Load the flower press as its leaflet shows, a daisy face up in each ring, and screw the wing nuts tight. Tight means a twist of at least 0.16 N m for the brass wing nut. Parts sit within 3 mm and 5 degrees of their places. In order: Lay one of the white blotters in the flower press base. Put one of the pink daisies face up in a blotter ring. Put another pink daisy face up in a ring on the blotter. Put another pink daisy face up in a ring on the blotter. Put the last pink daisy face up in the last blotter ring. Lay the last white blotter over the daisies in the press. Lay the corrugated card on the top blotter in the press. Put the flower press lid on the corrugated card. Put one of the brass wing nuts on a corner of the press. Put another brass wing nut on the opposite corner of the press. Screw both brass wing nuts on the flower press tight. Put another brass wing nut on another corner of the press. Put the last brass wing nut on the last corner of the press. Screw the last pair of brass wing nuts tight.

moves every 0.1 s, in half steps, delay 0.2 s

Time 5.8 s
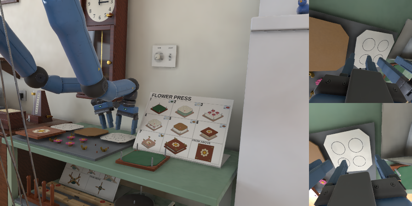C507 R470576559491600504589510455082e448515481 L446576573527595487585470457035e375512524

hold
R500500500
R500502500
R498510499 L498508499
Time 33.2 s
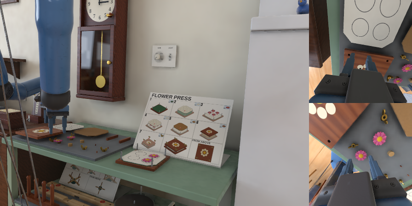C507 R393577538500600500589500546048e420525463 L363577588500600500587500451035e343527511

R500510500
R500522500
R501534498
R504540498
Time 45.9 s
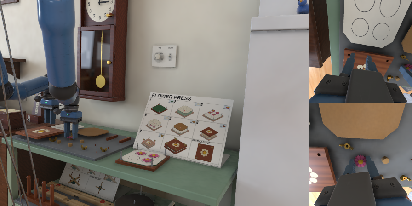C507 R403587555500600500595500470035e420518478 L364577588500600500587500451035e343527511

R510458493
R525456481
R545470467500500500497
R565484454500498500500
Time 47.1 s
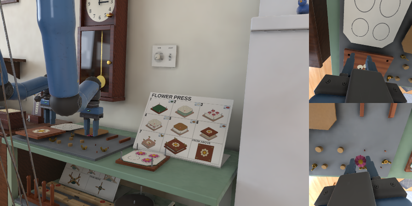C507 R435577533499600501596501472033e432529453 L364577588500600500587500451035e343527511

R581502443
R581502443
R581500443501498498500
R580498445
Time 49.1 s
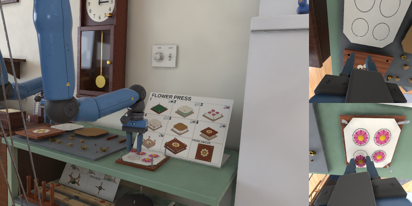C507 R486583497500600500597500477033e435531437 L364577588500600500587500451035e343527511

R498514499
R500506500
hold
hold
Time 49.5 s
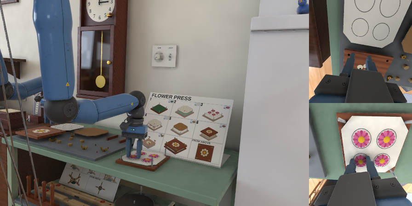C507 R486588497500600500597500477033e434531437 L364577588500600500587500451035e343527511

R500498500500500500514
hold
hold
hold
hold
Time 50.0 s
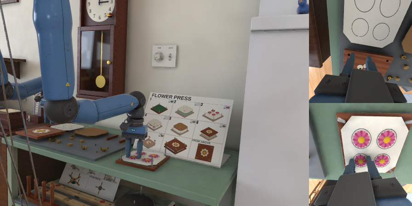C507 R486588497500600500597500477044e434531437 L364577588500600500587500451035e343527511

R500492500
R500480500
R500462500
R500450500
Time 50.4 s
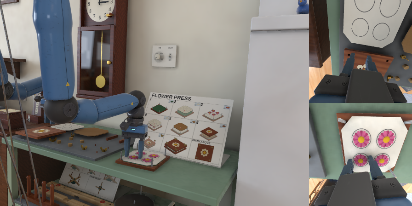C507 R486587497500600500597500477047e434531437 L364577588500600500587500451035e343527511

R500458500
R500472500
R500486500
hold
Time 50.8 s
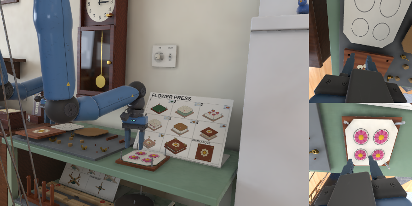C507 R486578497500600500597500477047e435531437 L364577588500600500587500451035e343527511

hold
R493500512502502501500 L509500502500500500512
R481498531 L522500501498500499500
R466498557502504504500 L540498503498500496500
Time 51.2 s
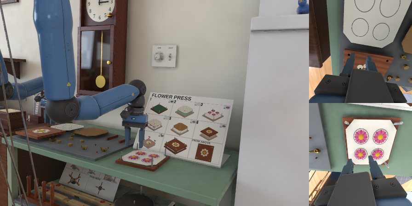C507 R486577498500600500597500477047e435531438 L364577588500600500587500451035e343527511

R455500579502508507500 L556498505498500493500
R448500588502510507500 L564500506496500492500
R444498593502510507500 L565498507496500492500
R443498595502510507500 L566498505496500492500
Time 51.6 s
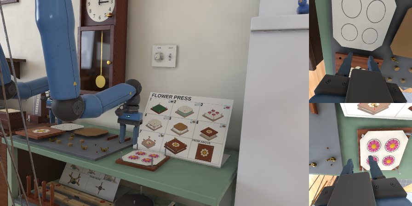C507 R478577512496600501596504473047e437530443 L374577588504600498587496451047e346526513

R442498596504508508500 L566498505496500492500
R445498596504508508500 L566498505496500492500
R445498596504510508500 L568498506496500492500
R443498598505510506500 L568496506496500492500
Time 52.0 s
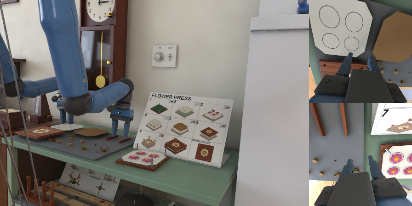C507 R465576533491600503594509466047e440528455 L388577590509599495587489452047e351523519

R445498596505510506500 L566496505496500492500
R443498595504510508500 L562498504496498492500
R444498593504510508500 L559498505498498493500
R447498593502508507500 L545498504498500496500
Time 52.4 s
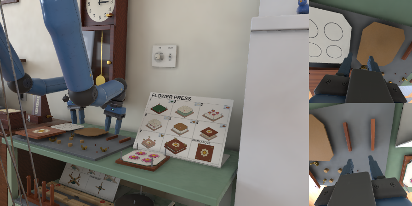C507 R451576557486599507590515458047e441520475 L405576591516598491586482453047e358518526

R452498586504508505500 L529498502498500496500
R463496565504506505500 L513498500
R477498540503504502500 L503498500
R491498518
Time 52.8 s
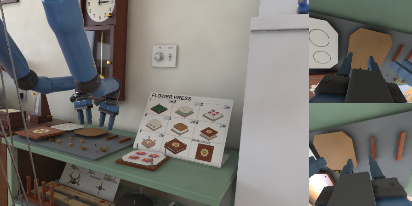C507 R441576573483598509587519454047e440512488 L412576592518598490586479453047e361515528

R498498503502500501500
hold
hold
B500501500
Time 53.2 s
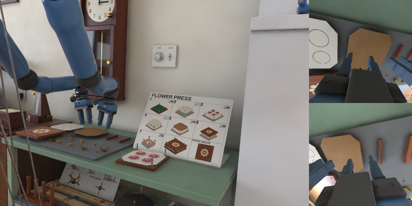C507 R439576577482598510586521453047e439508493 L412576592518598490586479453047e362515528

B500507500
B500517500
B500530500
B500541500
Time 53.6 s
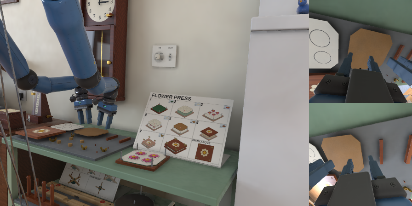C507 R438576578481598510586521453047e438508493 L411576593518598490586480453047e361515529

B500549500
R495500504 B501553500
B501555499
B500554499
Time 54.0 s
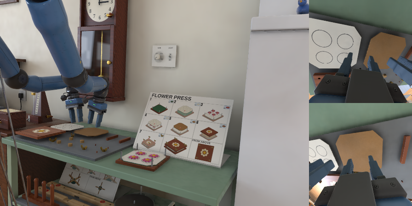C507 R421576587481598510586521453047e424508501 L394576602518598490586479453047e346515537

B500549499
B500542500
B500534500
B500523500
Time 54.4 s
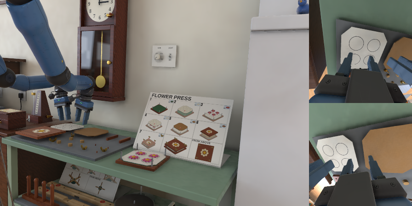C507 R401576598482598510586521453047e403508513 L374576613518598490586479453047e325515549

B500511500
hold
hold
hold
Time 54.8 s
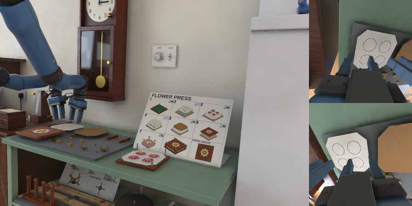C507 R393576603482598510586520453047e393508518 L366576618519598490586479453047e316515554

hold
hold
hold
hold
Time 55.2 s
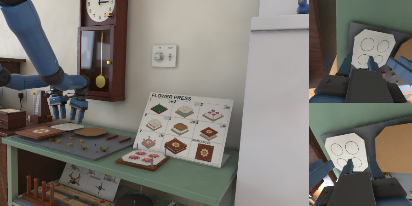C507 R394576602481598510586521453047e394508518 L367576617518598490586479453047e316515554

hold
hold
R501510498 L501510498
R500522500 L500522500
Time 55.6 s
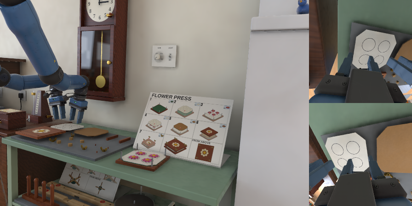C507 R394576602482598510586521453047e393508518 L367576617518598490586479453047e316515554

R500532500 L500532500
R501538498 L500538500
R498530499 L502530497
R495518504 L506516495
